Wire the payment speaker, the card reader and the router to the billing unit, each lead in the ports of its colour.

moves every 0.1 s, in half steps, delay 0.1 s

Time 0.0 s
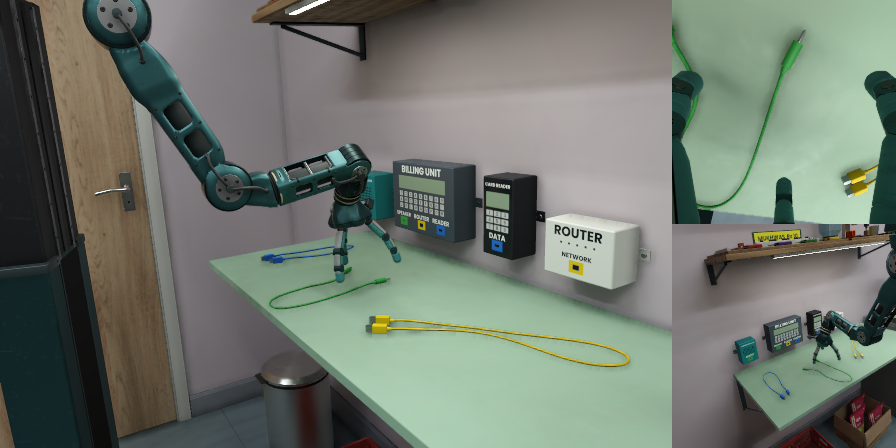C512 R510587539516599495544488411148t500416653i573542653m427542653e447532503

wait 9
R499500497
R499496483501500498500t500506500i495497500m505497500
R499492467500500496500t500512500i490494500m510494500
R497488448503500492500t500511500i490494500m510494500
R493484435504500490500t500509500i491495500m509495500
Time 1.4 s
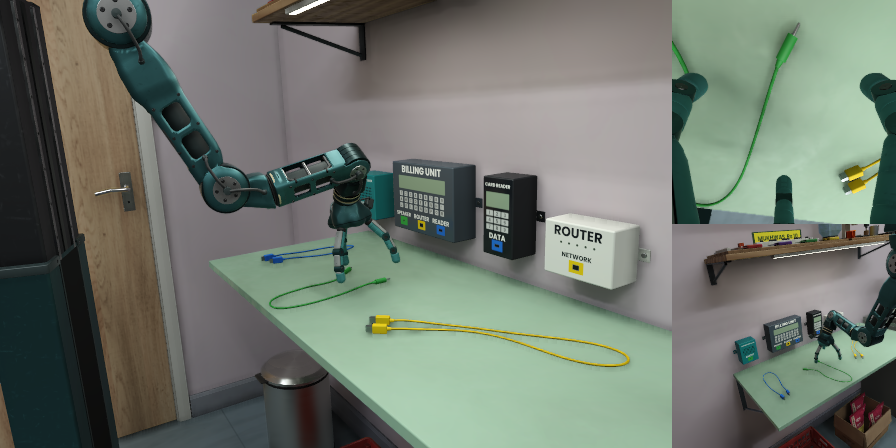C512 R510586536518598495544488411139t500422653i567539653m433539653e445533502

R490482428504498490500t500506500i491495500m509495500
R490482428502498489500t500505500i491495500m509495500
R494484442501500491500t500505500i491495500m509495500
R495488459501500494500t500507500i491495500m509495500
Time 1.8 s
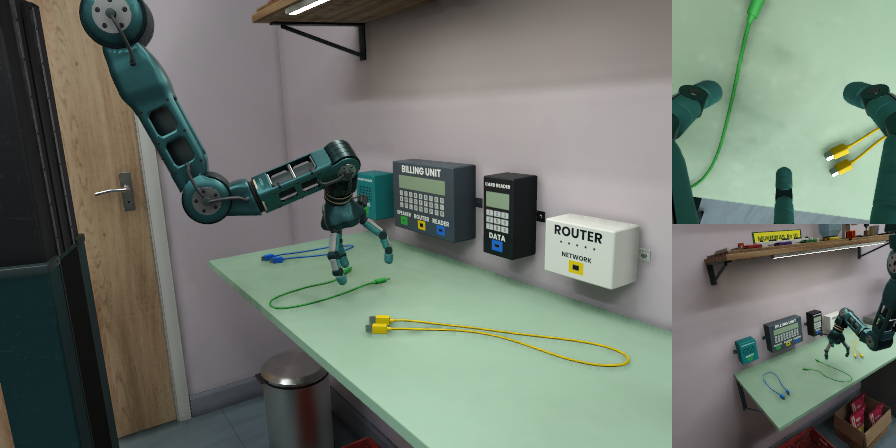C512 R508582522525597498544487411114t500433653i556532653m444532653e438537495

Rt500508500i491495500m509495500
R499500494t500508500i490494500m510494500
Rt500508500i490494499m510494499
R500500500t500508500i490494494m510494494
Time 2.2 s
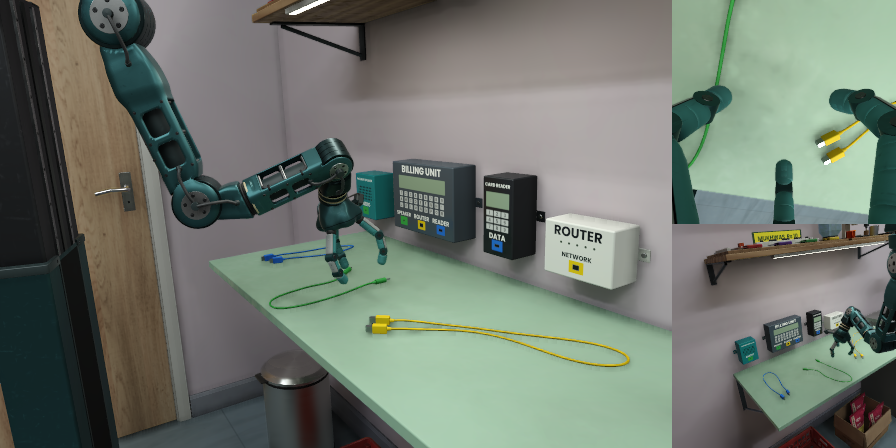C512 R508581516528596499544486411092t500441653i545526653m455526653e436538493

Rt500508500i489494489m511494489
Rt500509499i489494485m511494485 B501500507
Rt500512493i490494489m510494489 B503500519
Rt500512489i491495494m509495494 B506500536
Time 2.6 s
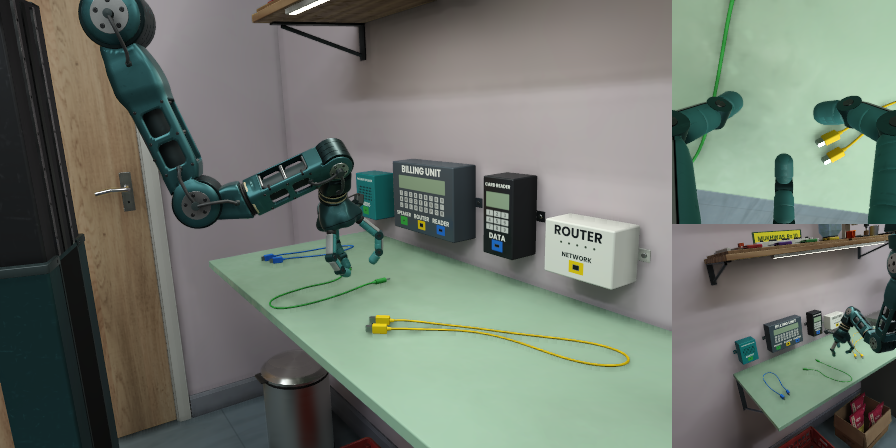C512 R508581517527596499544486411062t500452653i530518642m470518642e436538494

R501502503t500511487i491495499m509495499 B508500550
Rt500512490i495497500m505497500 B510501562
R500500504t500509494i496497500m504497500 B512501570
Rt500507498m503498500 B513501574
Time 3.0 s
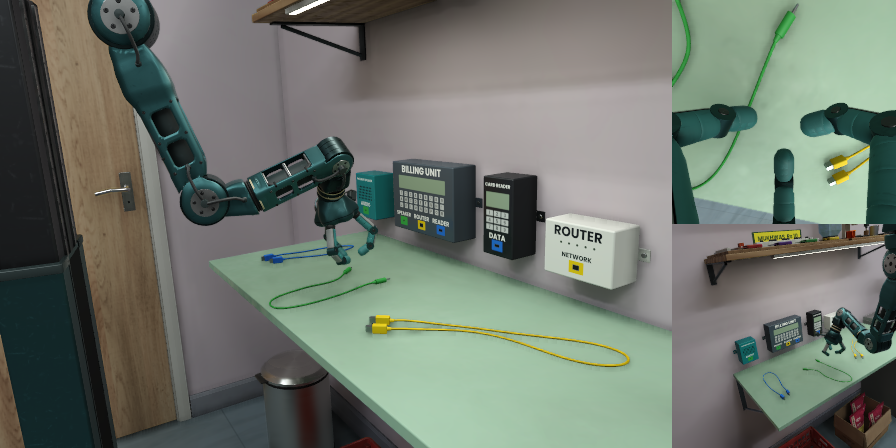C512 R506581533527596502555486418036t500468639i520512637m480512637e437538500

Rt500505500i498499500 B512501576
Rt500505500 B512501574
Rt500503500 B511501569
Rt500503498i497498498m503498498 B510501561
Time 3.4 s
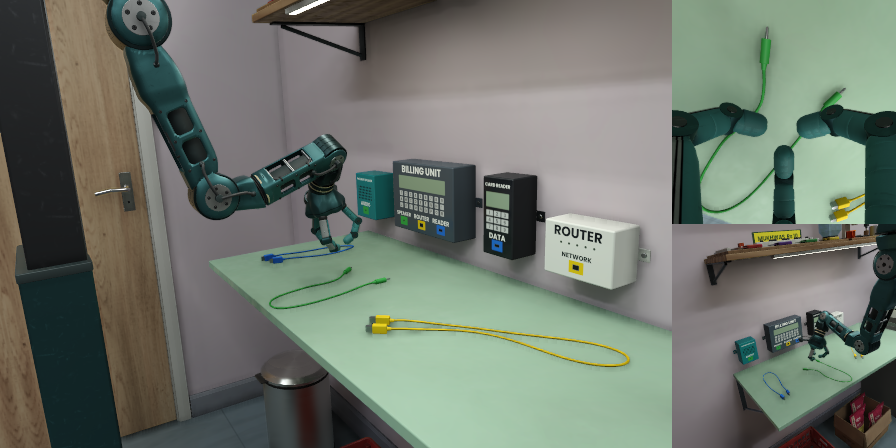C512 R499581555526596507570486430027t500475637i518511637m482510637e438538511

Rt500501500i499500500m500500499 B508501550
R501500498t500502500m499500500 B506500537
B504500521
hold
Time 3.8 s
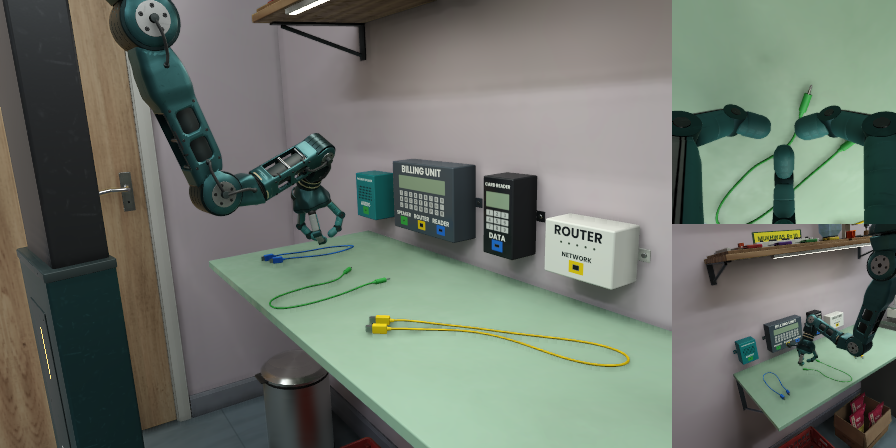C512 R489581574525596512581486443023t500479636i517510636m483510636e437538519

R502500497
hold
hold
hold
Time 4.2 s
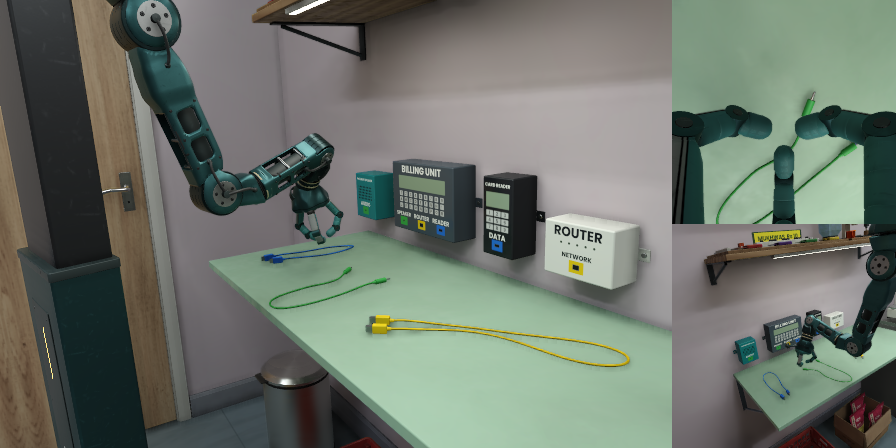C512 R488581575525596512582486444023t500480636i517510636m483510636e437538520

hold
R514502485502500497500
R529504469504500493500
R546508449507498488500
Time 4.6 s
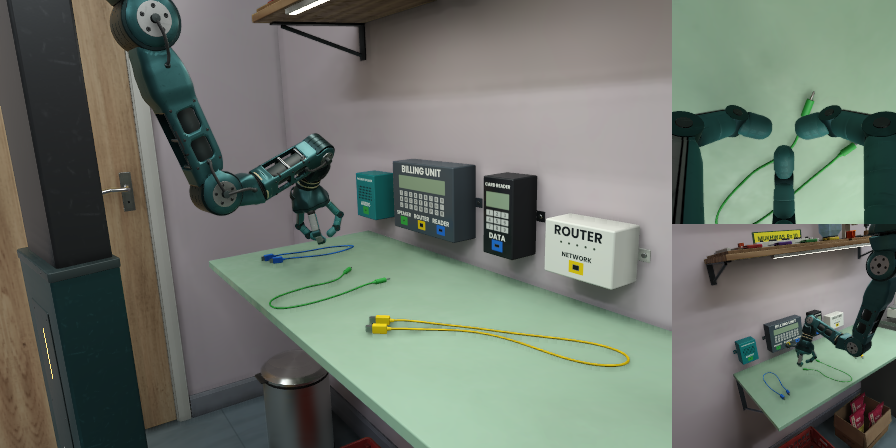C512 R489581575525596513582486444023t500480636i517510636m483510636e437538519

R558510437510498485500
R566510428509500482500
R567510426509500482500
R562512430509498482500
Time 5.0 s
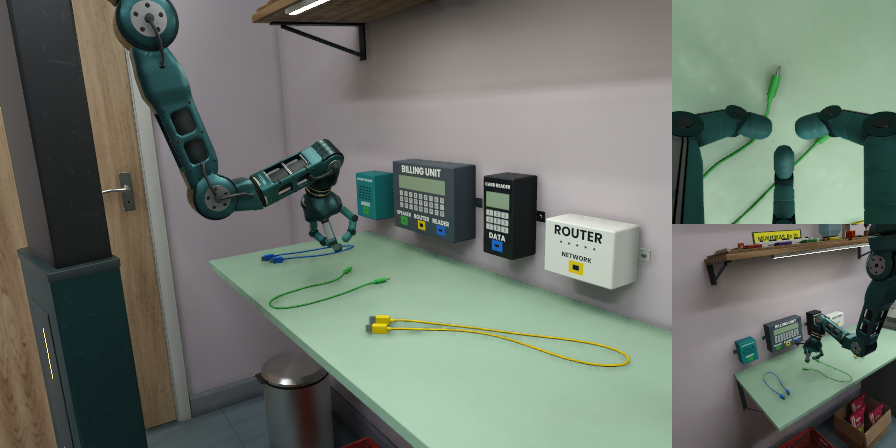C512 R501582562535592519581481444023t500480636i517510637m483510636e436539514

R555512438508498484500
R547514451507500485500
R539518463505500489500
R528518477503500492500
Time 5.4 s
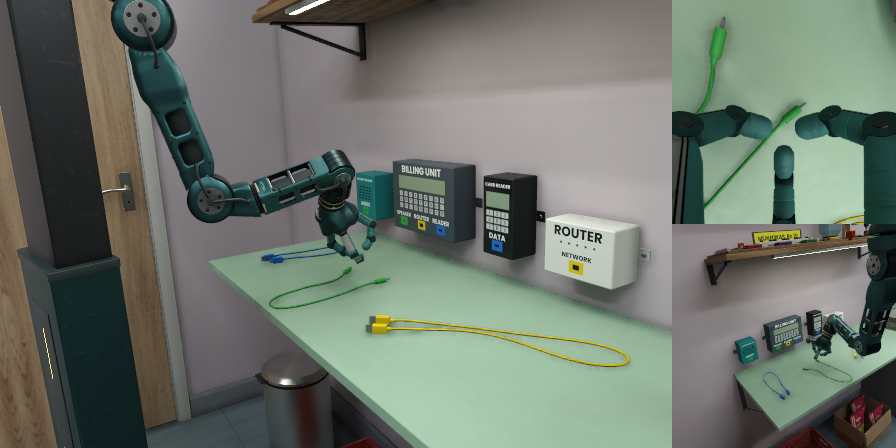C512 R512585549545586525579476443023t500480636i517510637m483510636e437539510

R519516488
R509510496
hold
hold
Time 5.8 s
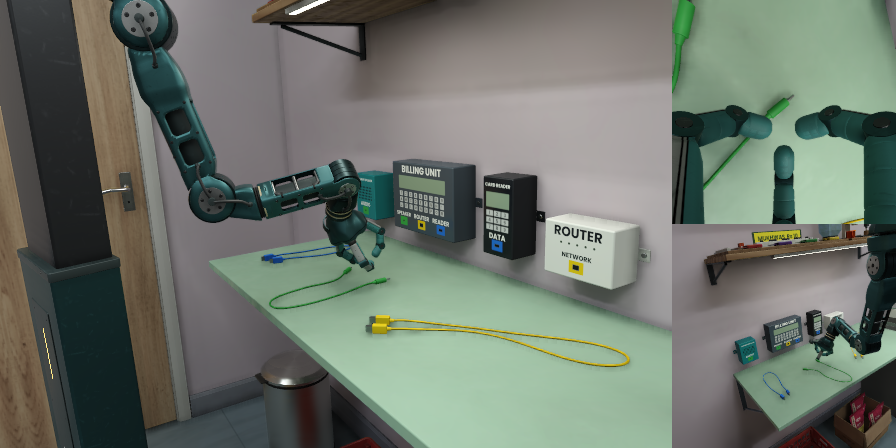C512 R517588546548584526578474443023t500480636i517510637m483510636e439538509

hold
R510520506498502499500
R521540511
R525548513
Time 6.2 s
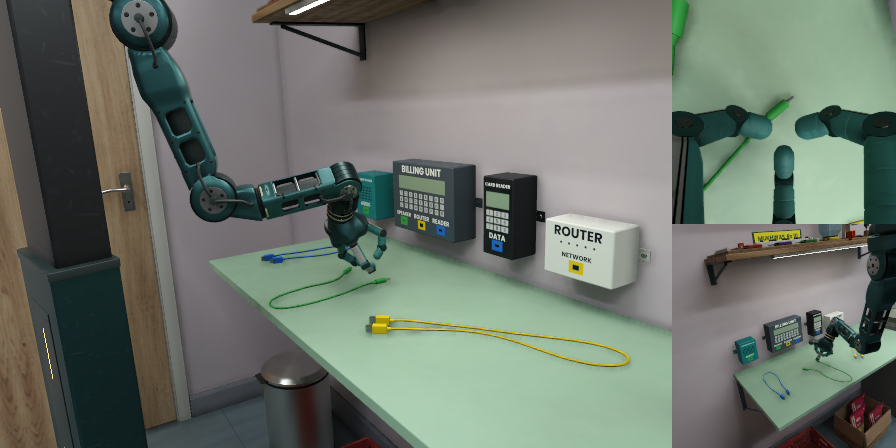C512 R518591547548584525577473443023t500480636i517510637m483510636e439538509

R521542511501500498500
R514534508
R507524504
R502514501
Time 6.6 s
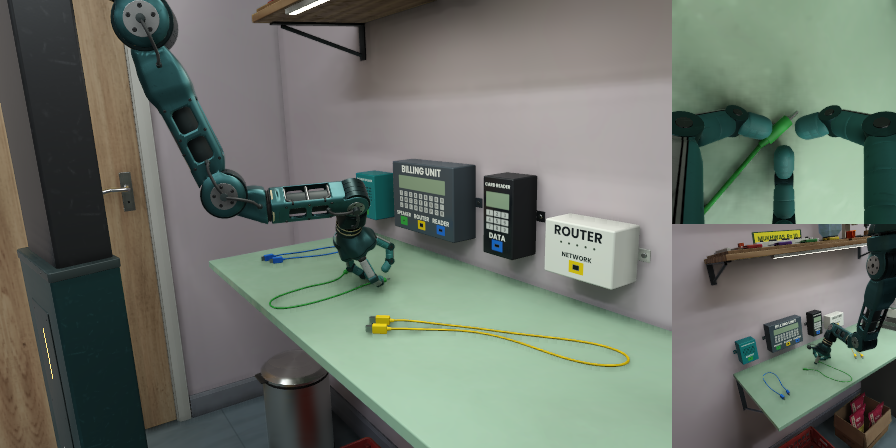C512 R522599549549584525577472442023t500480636i517510637m483510636e444537510

R498508499
R500504500
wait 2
Rt500502500i498499500m502499500
Rt500505500i496497500m504498500
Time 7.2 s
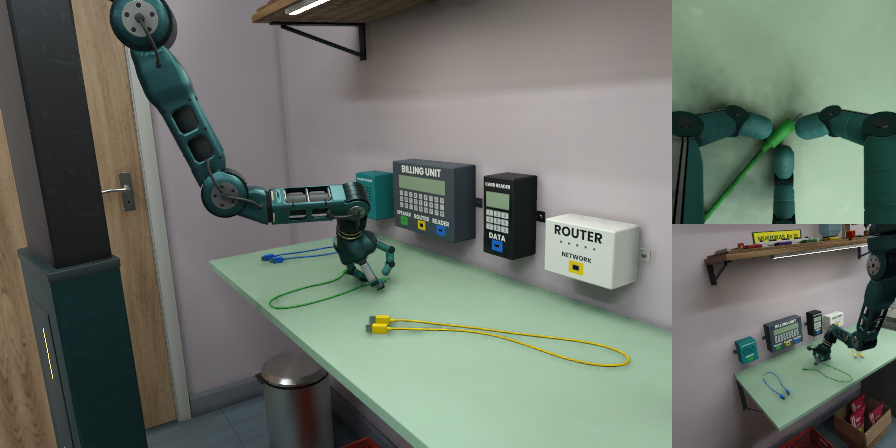C512 R522600549549584525577472442023t500480636i517510637m483510636e444537511

hold
Rt500504500i496497500m504498500
Rt500504500i496497500m504498500
Rt500504500m504498500
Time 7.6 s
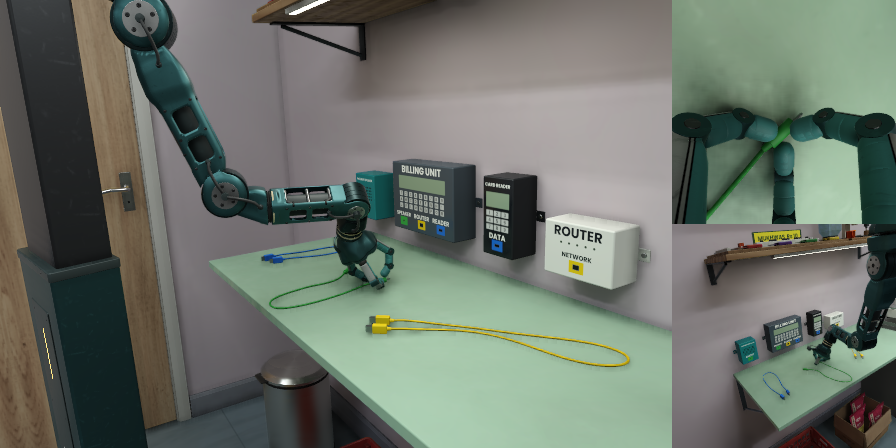C512 R522601549549584525577472443013t500485636i512507637m487508636e444537511

Rt500501499i498499498m502499498
Rt500504496i494496495m508496494
Rt500508493i490494491m512493490
Rt500509492i490494491m513492489
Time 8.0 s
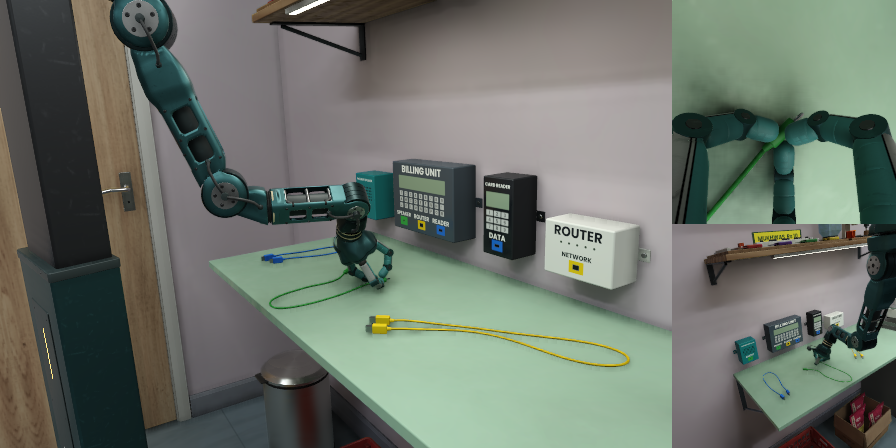C512 R522601549549584525577472443008t500486636i507504634m487507636e444537511

R500500500t500508494i495497496m512493491
R500498500t500505497i502501503m508496495
R500496500t500504497i505503505m506496496
R500486500
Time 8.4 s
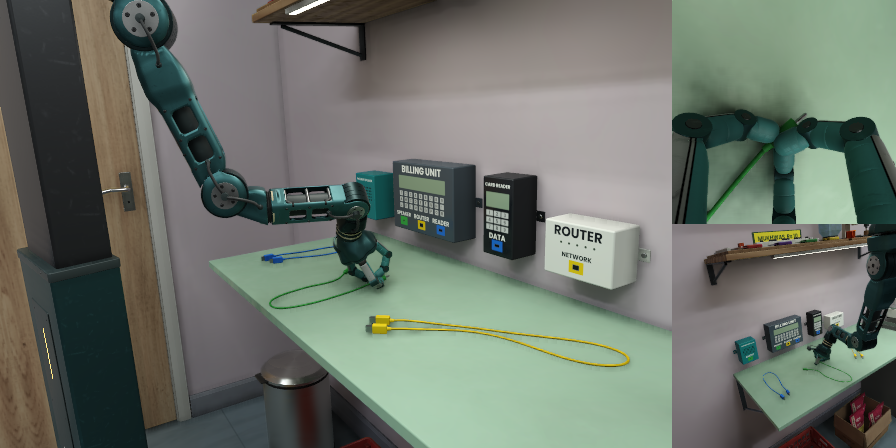C512 R522601549549584525577472443002t500486636i501500628m488507636e444537511

R500476500t500505496i502501502m507496494
R500468500t500506496i499499500m509495493
R500466500
R500476500t500508496i497498499m510494493
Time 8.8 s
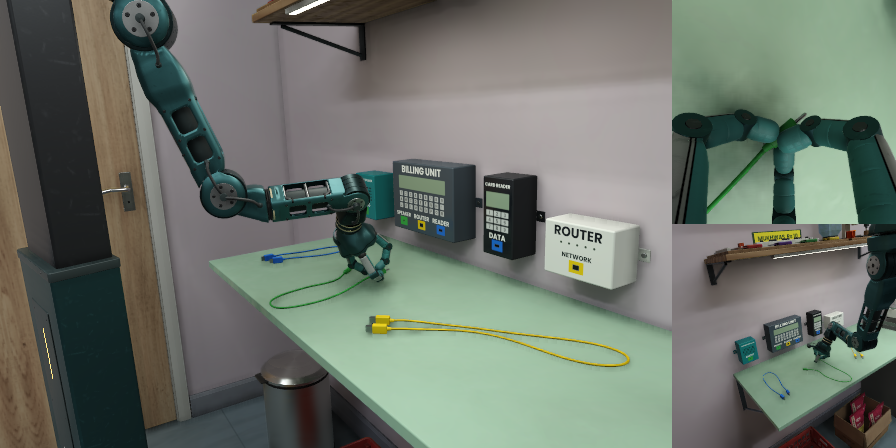C512 R522595549549584525577472442004t500486636i503502629m488507636e444537510

hold
hold
hold
R503480514501500498500t500506496i499499501m509496494
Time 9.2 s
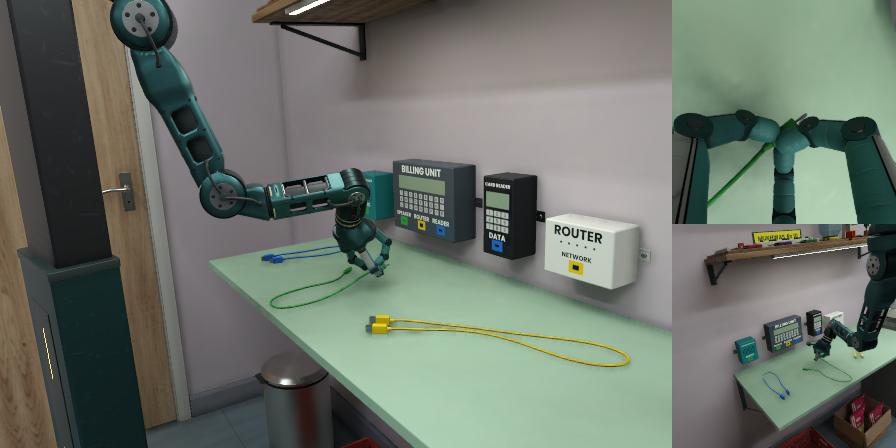C512 R522593549549584525577472442003t500487637i502501629m488507637e443537510

R505462529502500497500i500500501m509496494
R511454558504500493500t500505496m508496494
R512460583506498490500t500505497i501500501m508497495
R514470603507498485500m507497495
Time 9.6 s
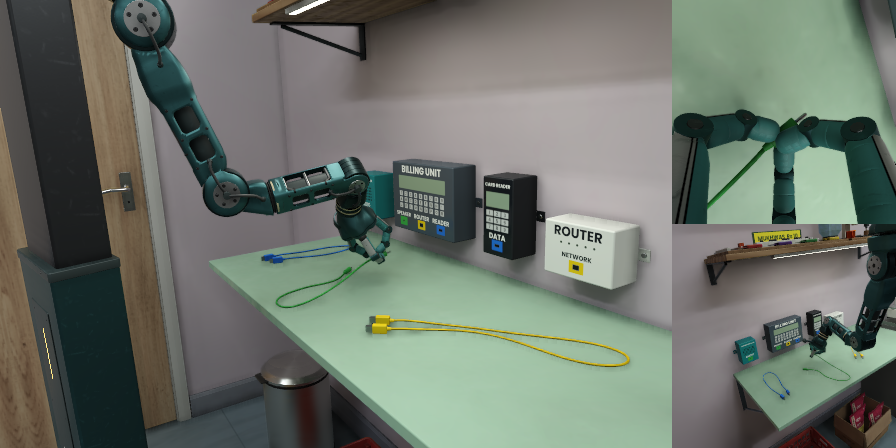C512 R524587555551582526576471442003t500487637i502501629m488507637e444537512

R514482610508498484500t500504497m507497495
R515492613511498483500m507497495
R515494613511498483500t500505497i499499500m508497495
R514496606511500483500t500506496m509497493
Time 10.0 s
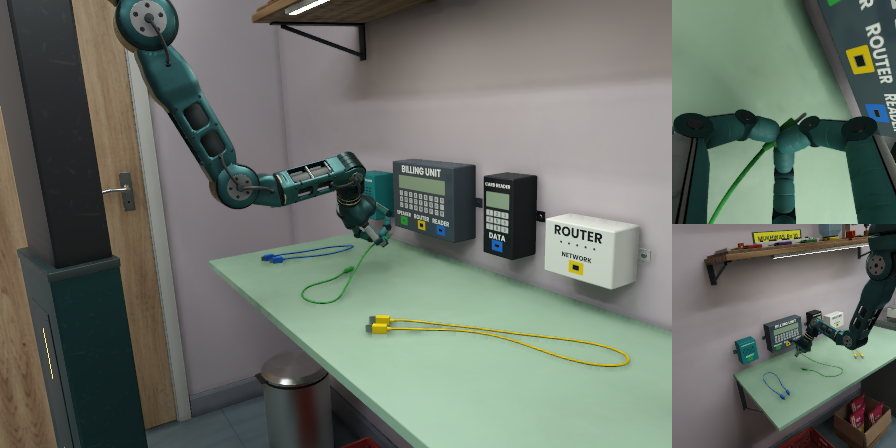C512 R527583577559574531573466441003t500486637i502501630m488507637e447535520

R515496597510500485500i498499499m510496493
R520496578507500488500m510497493
R526496561504498493500m509497493
R525498539503498495500m509497493
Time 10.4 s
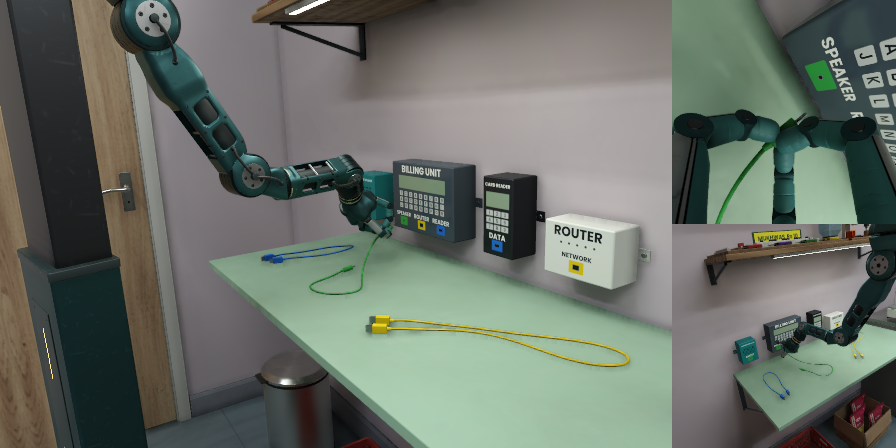C512 R532581599567565535569462439003t500487637i502501629m488507637e451530529

R521498523m509497494
R513498510t500505497i500499500m508498495
R504498505500500500500t500503498i501500501m506499496
Rm506499496
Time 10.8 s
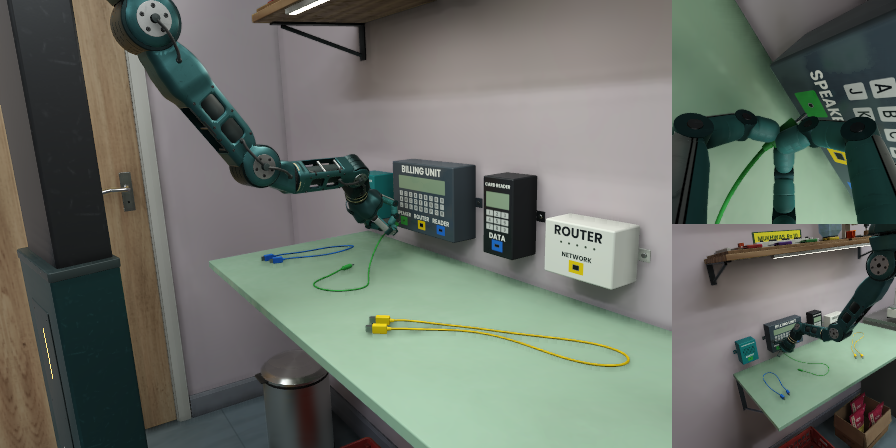C512 R536581603568564536569461439003t500486637i502501629m488507637e456526533

R498500499m506499496
Ri500499500m507499496
Rt500504498m507499496
R505500503497500501500i499499499m507499496
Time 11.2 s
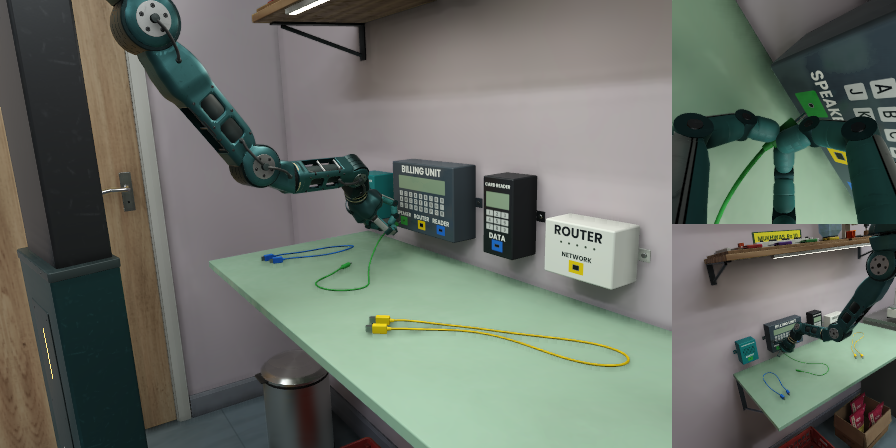C512 R536581603568564536569461439003t500486637i502501630m488507637e456526533

R508500505496502502500m507499496
R507500507i502501503m507498495
R506500506t500502498i504502505m505499497
R507500504i503502504m505499497
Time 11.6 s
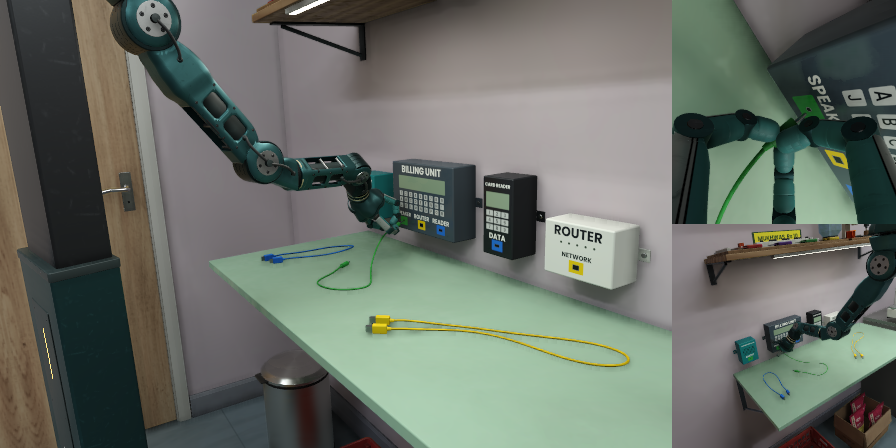C512 R537581604567565534569461439003t500486637i502501630m488507637e458525535

R510498504t500503498i501501502m506499496
R506494501t500505497i499500500m507498495
R502490501501500498500m508498495
R496490500502500497500t500506497i498499500m508498495
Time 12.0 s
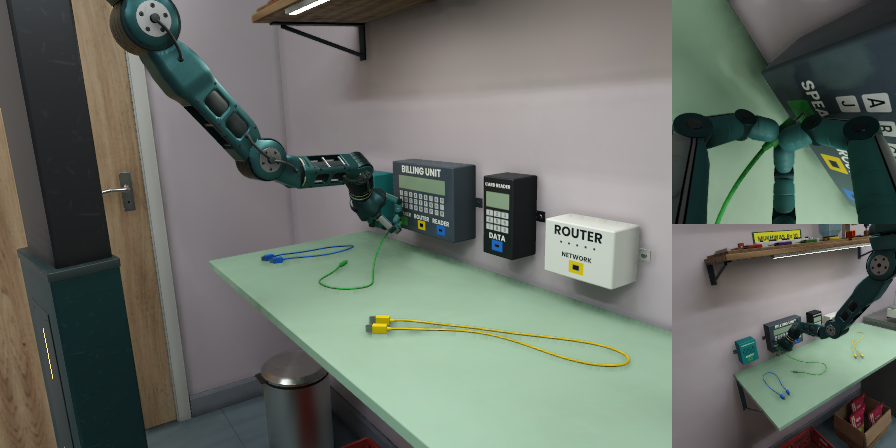C512 R539580605568565535569461439004t500486637i504502631m488507637e460523536

R496490500m508498495
R498488499500500496500t500505497m508498495
R502490501501500494500t500504497m507498496
R505494503504500493500i500500501m507499496
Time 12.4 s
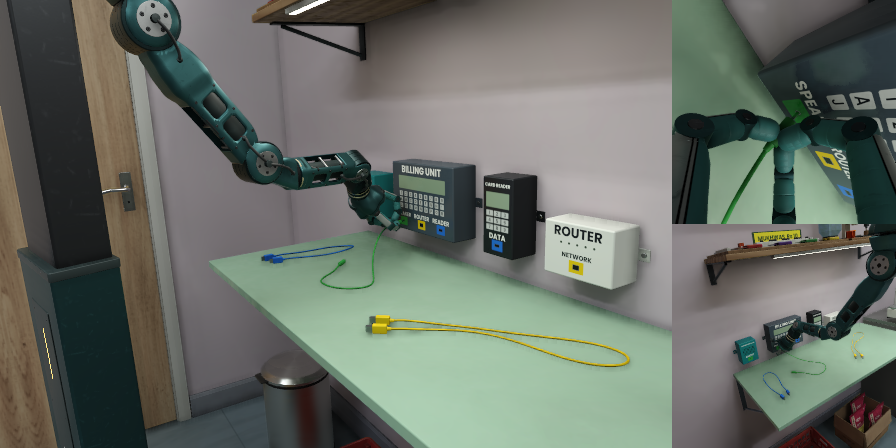C512 R538579604569563535568460439004t500486638i503502632m488507638e458525535

R507496504505500492500t500504498i501500501m506499497
R507496504506500490500m506499497
Rm506499496
Ri500500499m506499496
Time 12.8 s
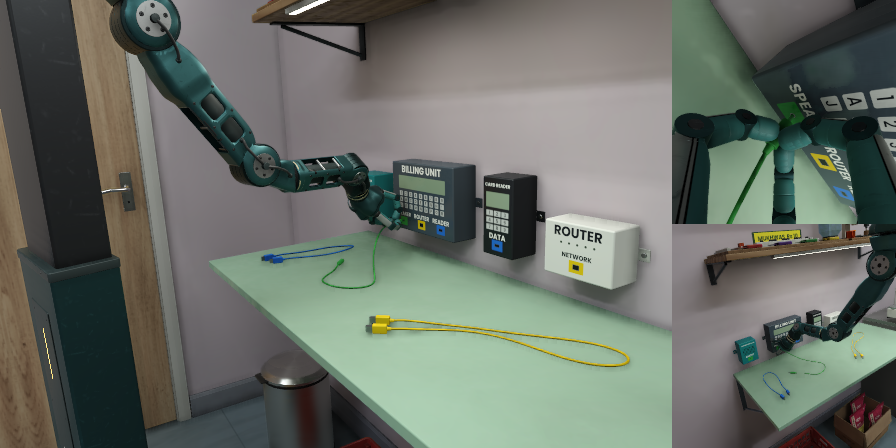C512 R539578605573558537566458438005t500486638i504502632m488507638e456526534

Rm506499496
Ri499499499m506499496
Rt500504497i501501502m507498496
Rt500502498i501500501m504499498
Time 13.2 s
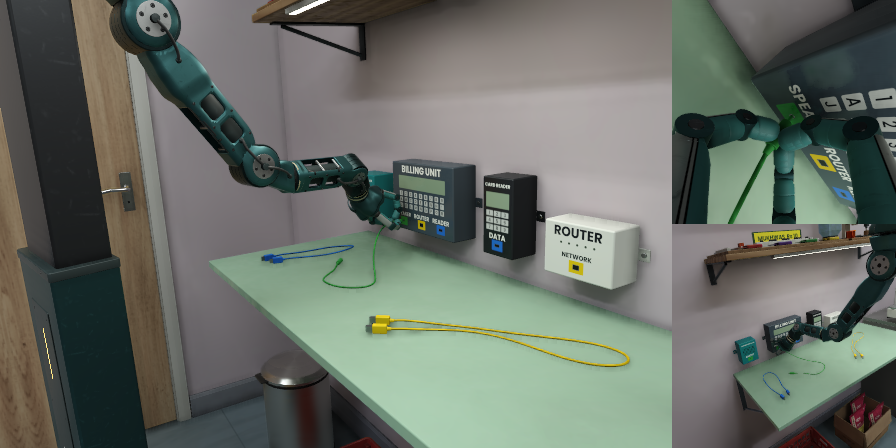C512 R539578605573557537565458437005t500486638i504502631m488507637e456526534

R502500501501500498500t500501500i500500499m501500500
R498500499502500497500t500499500i500500499m499500500
R497500498503500495500t500498500i501501499m498501500
R493502496t500497500i502501500m498501500
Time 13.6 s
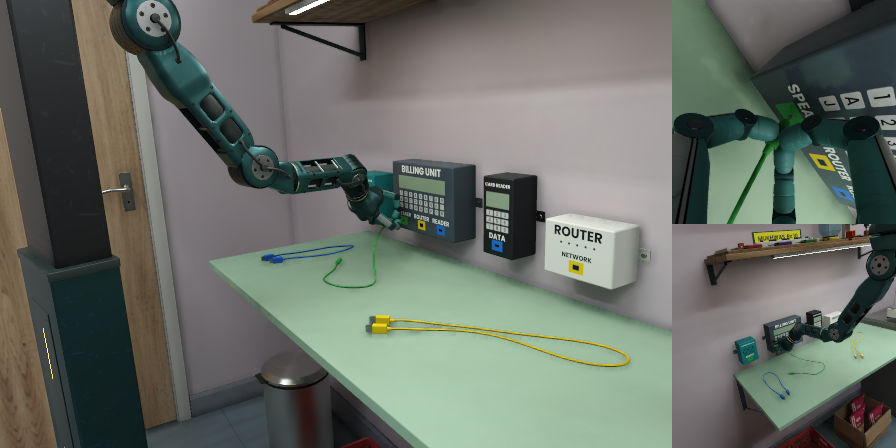C512 R539577605574556538565457437006t500486638i504502631m487508638e455527533

R492502495502498497500t500497500i504502501m497501500
R487502494502498497500t500496499i509505503m497502499
R486504492503498495500t500498499i509505504m498501499
R485504493505498496500i507504503
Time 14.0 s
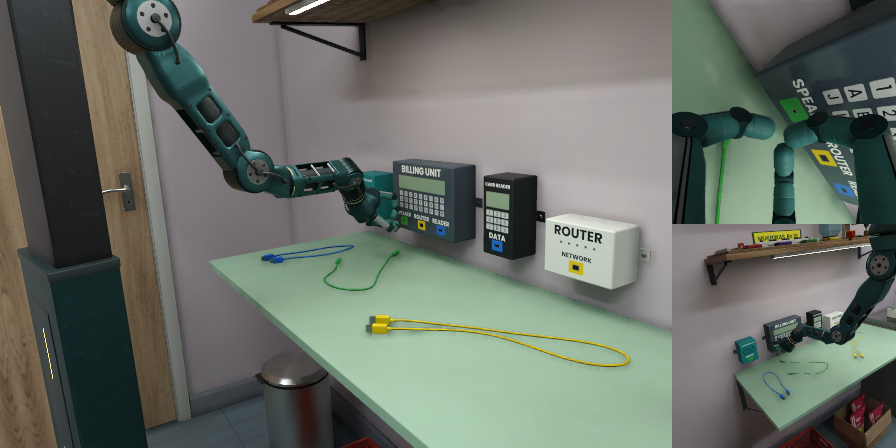C512 R537578604575553539564456437015t500481637i510506633m484509637e453529532

R486506492505496496500
R490502494i502501502
R493502496501498498500i502501501
R498500499501500498500
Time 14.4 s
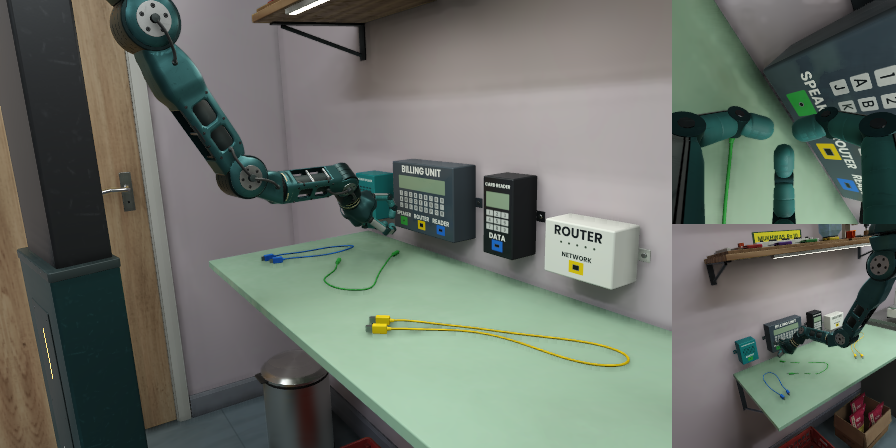C512 R534578603575550542564456437020t500481637i515509636m484510637e450531529

hold
hold
R485496493498496496500t500497500i503502500m498501500
R472492485494490491500
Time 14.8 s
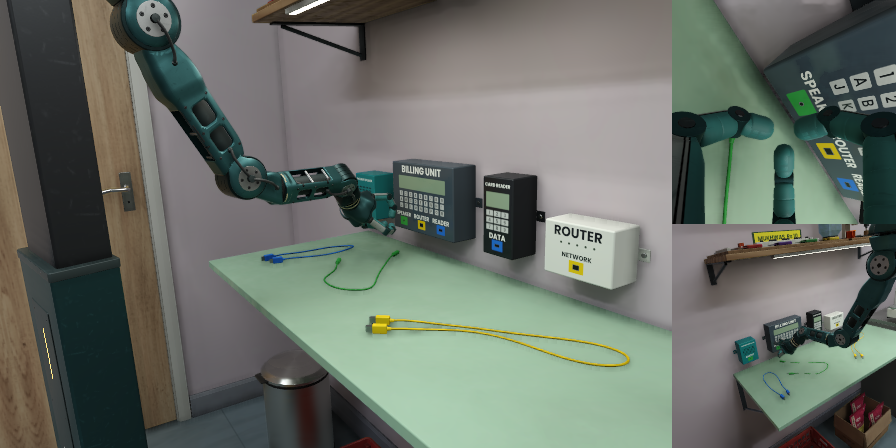C512 R534578603576550543564456437021t500481637i516509636m483510637e449532528

R471490487489486484500m498501500
R481484493488482478500
R488482500485478474500
R494482501484476473500
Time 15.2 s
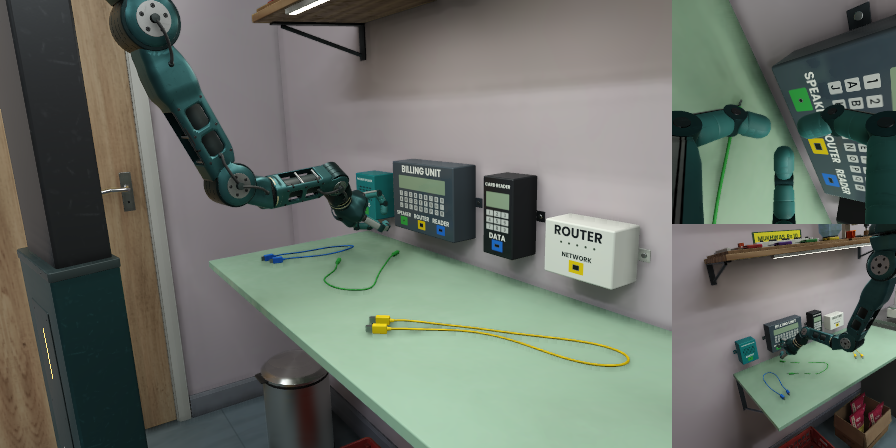C512 R529575600576544547564444448026t500478637i519511636m482511637e444534525

R494482501481476474500
R493480500483478475500
R493480500484478473500
R493480500484476473500
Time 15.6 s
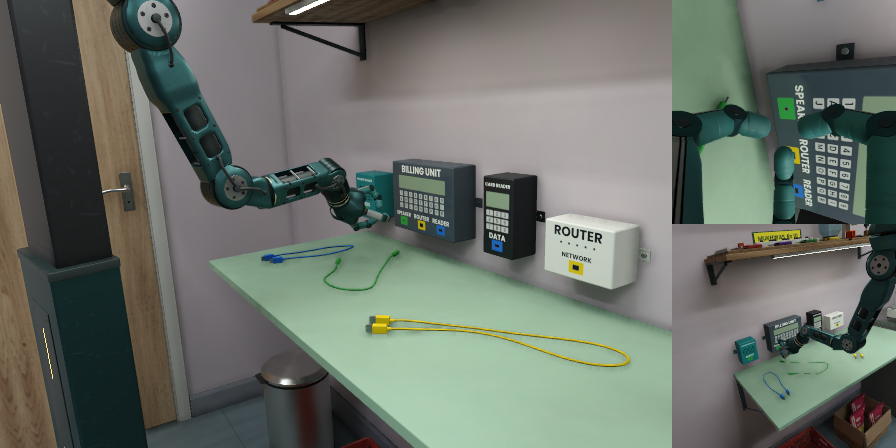C512 R527571601575536555559426467027t500478637i519511636m481511637e442535524

R494480501484476473500
R494480501483478475500
R494480501481478474500
R492480502481478474500
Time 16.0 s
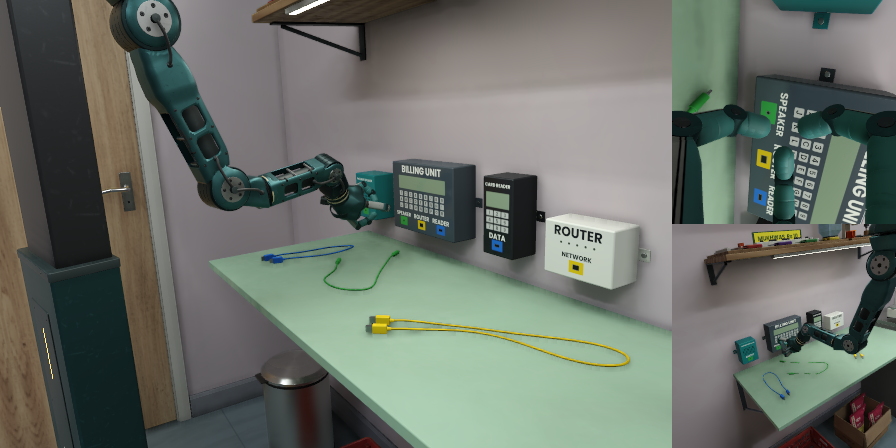C512 R526567601571530563548413487027t500478637i519511636m481511637e441536523

R492478502484478473500
R493478500483476475500
R494478501481476474500
R494478501481478474500
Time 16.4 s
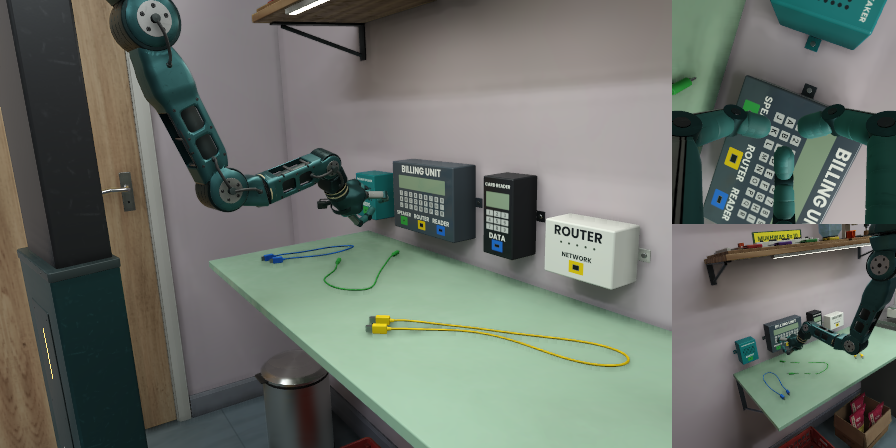C512 R524562602565527571532405506027t500478637i519511636m481511637e440536522

R493478503483478475500
R494478501484478473500
R493478500482478472500
R493478500481478474500
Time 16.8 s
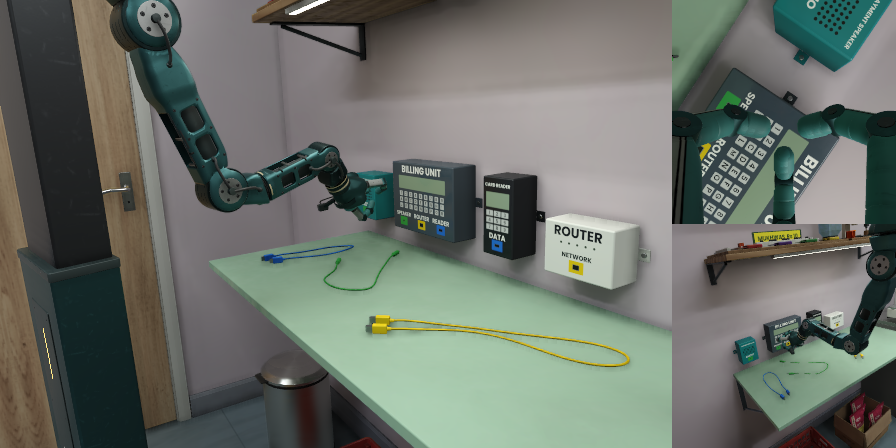C512 R523558603558525578511403523027t500478637i519511636m481511637e440536522

R492478502483478475500
R494478501483480478500
R494484501486484482500
R496488502490488486500
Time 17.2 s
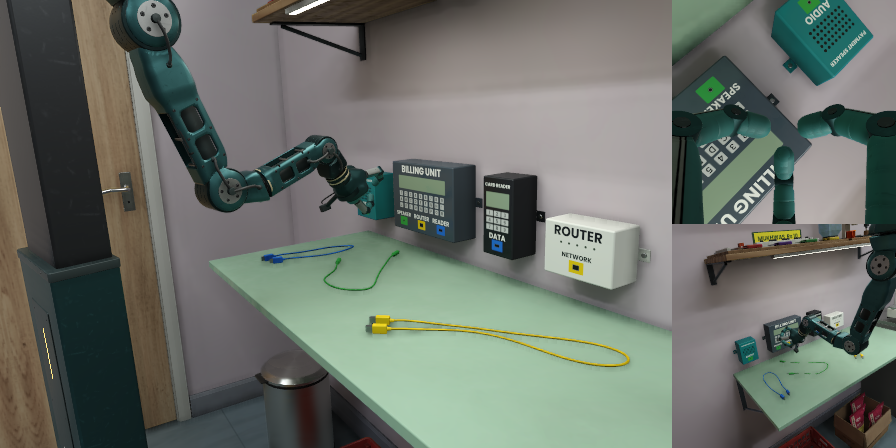C512 R521553603550527583490407536027t500478637i519511636m481511637e440537522

R497494501495494492500
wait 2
R500500500500500500500
hold
R500508500e500508500
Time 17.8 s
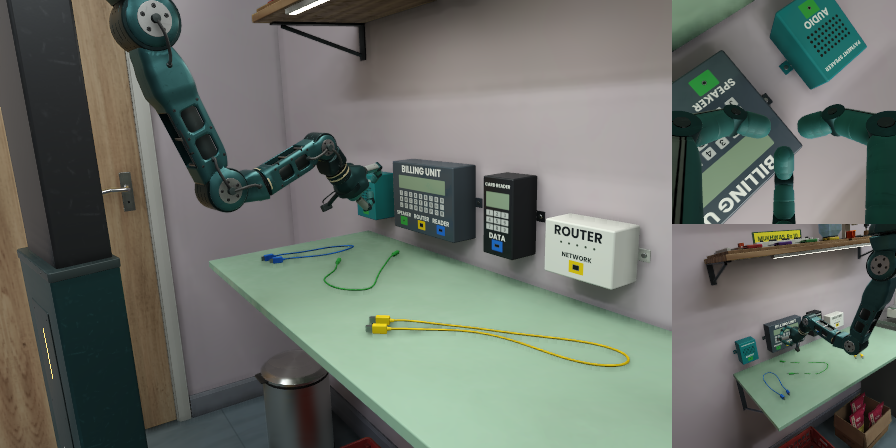C512 R520552603547527584485409538027t500478637i519511636m481511637e440536522

R500522500e500522500
R500536500e500536500
R500548500e500542500
R502552501e498544499
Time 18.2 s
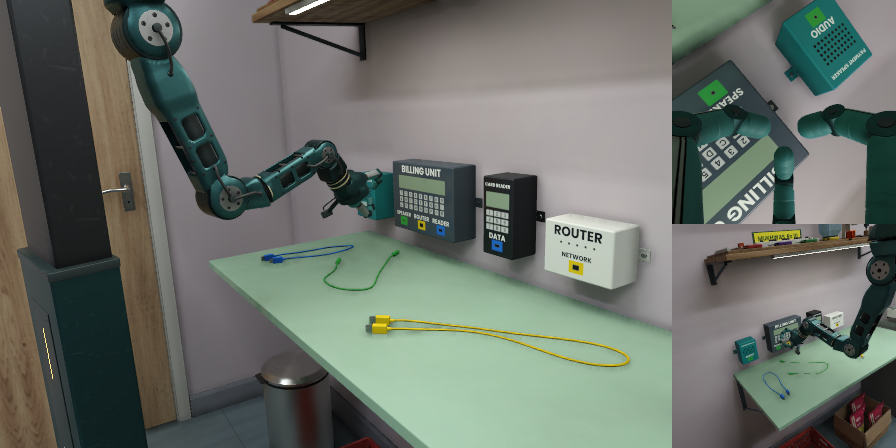C512 R520558603547527584485409538027t500478637i519511636m481511637e440540522

R500550500e498544499
R500544500e500544500
R500544500e500544500
R500544500e500544500
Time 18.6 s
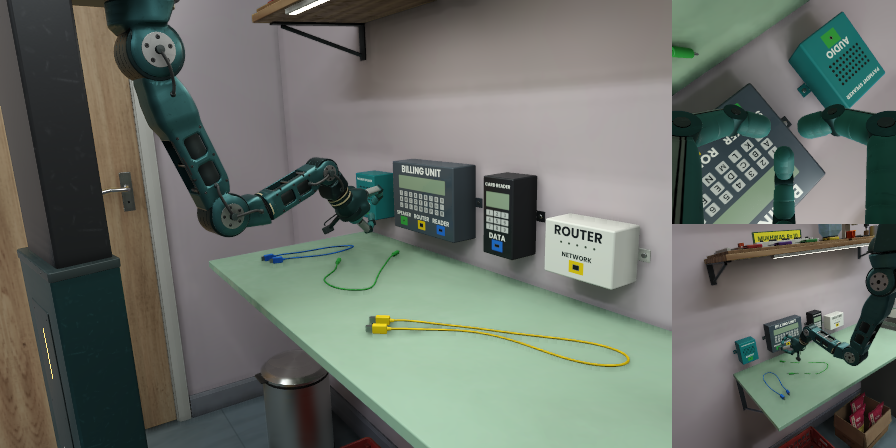C512 R520567603547527584485409538027t500478637i519511636m481511637e439550522

R500542500e500544500
R500542500e500544500
R500540500e500544500
R500534500e502542501
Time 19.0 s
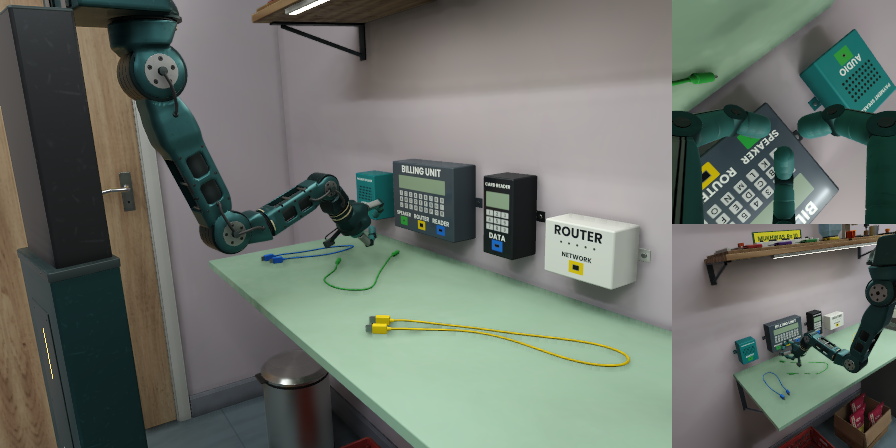C512 R520577603547527584485409538027t500478637i519511636m481511637e439559522

R500520500e502532501
hold
R500500500
hold
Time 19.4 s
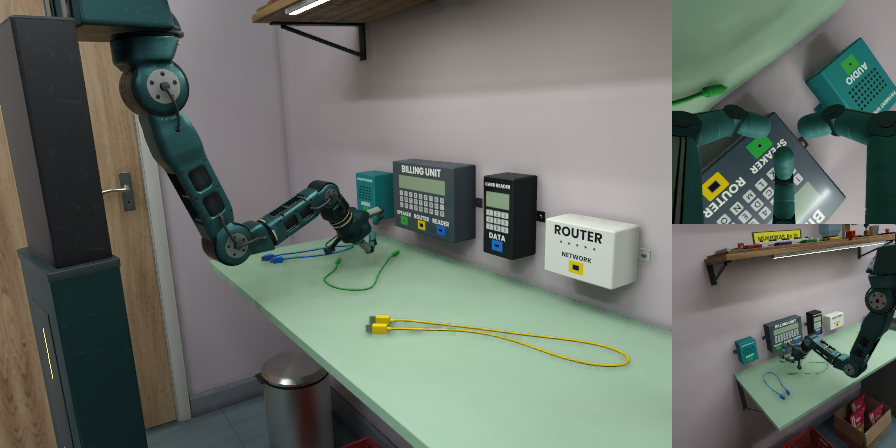C512 R520581603548527584485409538027t500478637i519511636m481511637e440565522

hold
hold
R503496499495496497500
R507490497487490494500
R509484496482484491500
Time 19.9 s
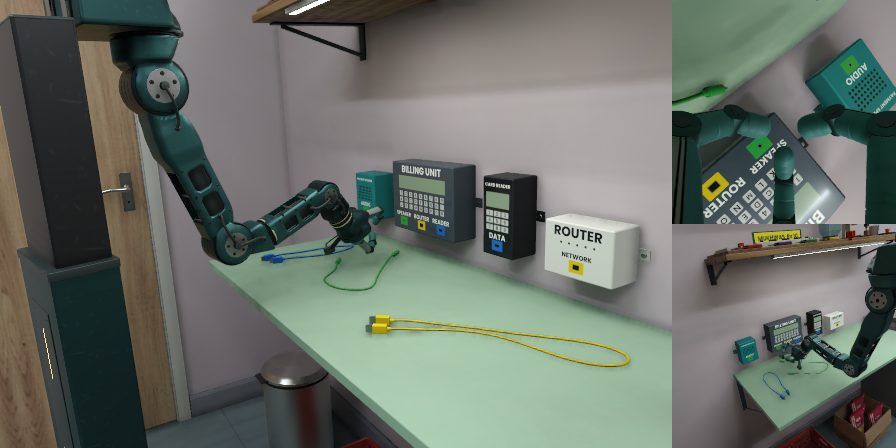C512 R520581603547527584484409538027t500478637i519511636m481511637e440565522

R513486494476480490500
R513488494473478486500
R513496494473476486500
R514502492473474486500
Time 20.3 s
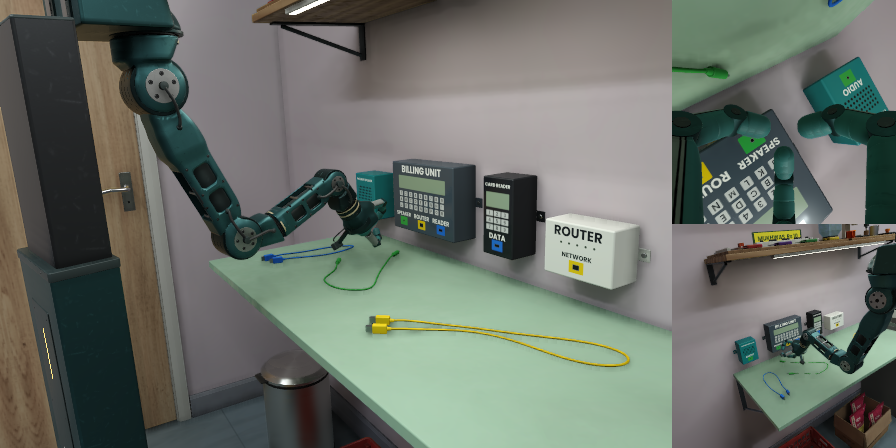C512 R523578602538538584471418550027t500478637i519511636m481511637e445563525

R514504492473474486500
R512508491473474486500
R512510491475474484500
R514510492475474484500
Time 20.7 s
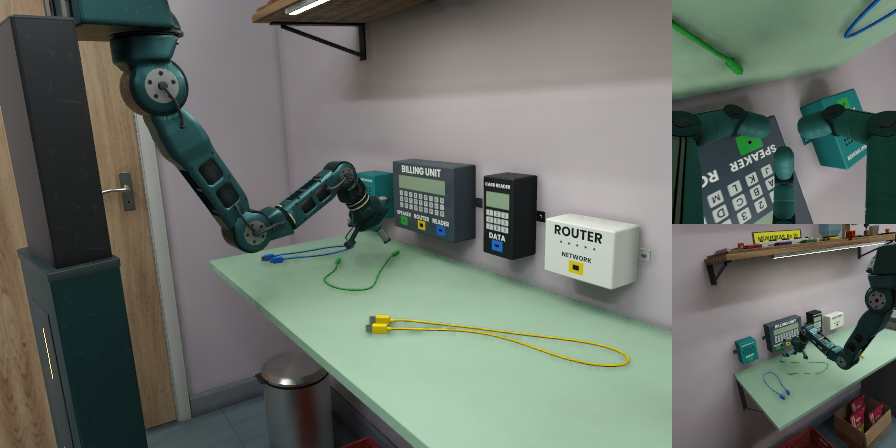C512 R525579600527551582453433557027t500478637i519511636m481511637e450560528

R516510493476476485500
R516512493475476487500
R518512494473476486500
R520510498475476487500
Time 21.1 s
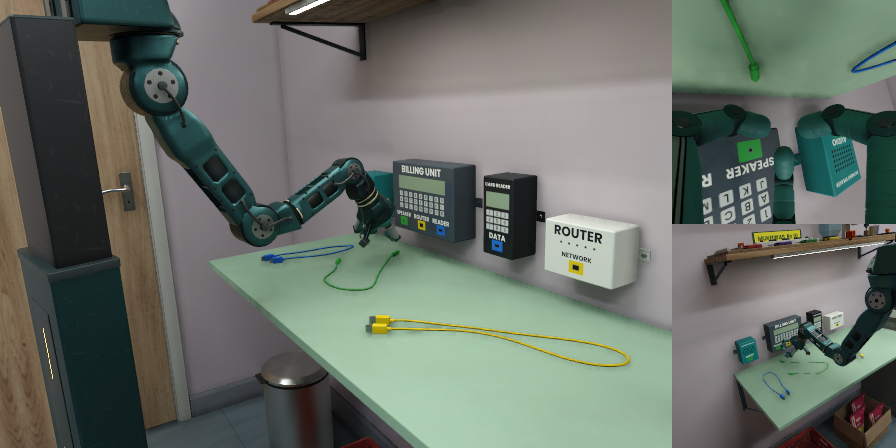C512 R528582598518563576437449558027t500478637i519511636m481511637e454557530

R521510501479478489500
R521512504482482491500
R521516508483486494500
R516518512489490495500
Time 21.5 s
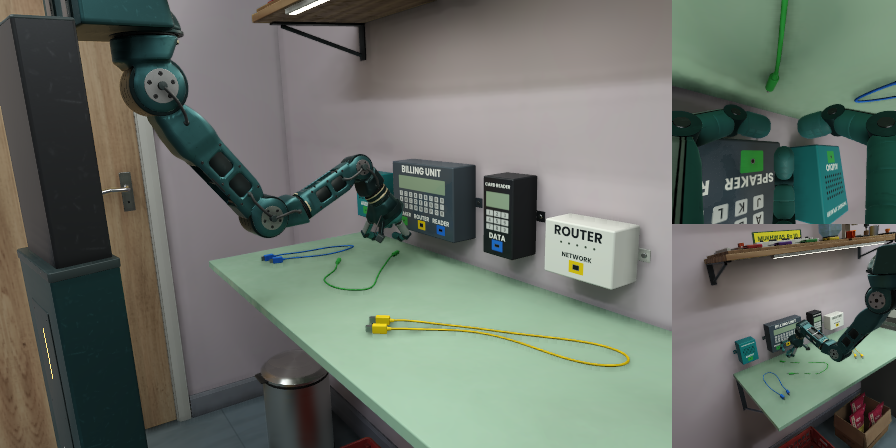C512 R532585598512574567424463554027t500478637i519511636m481511637e459553533

R511520512492494497500
R505514508
R501504503498500499500
hold
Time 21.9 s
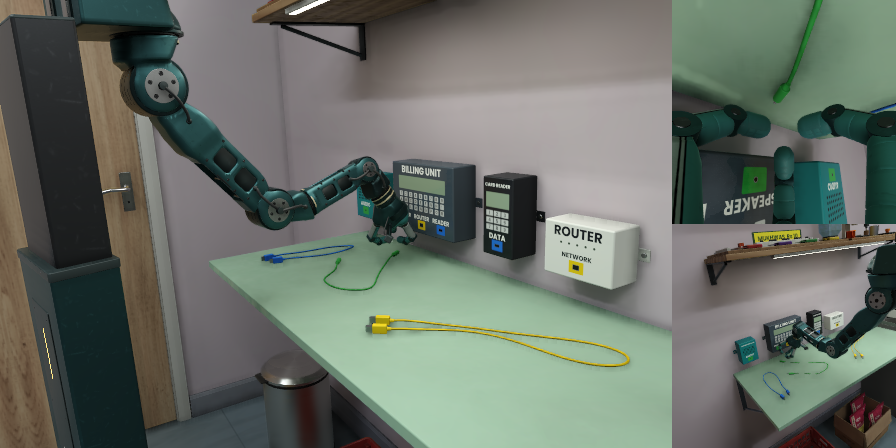C512 R534588600509578562421468552027t500478637i519511636m481511637e462550536

R500500500
hold
R501502503
R503518514
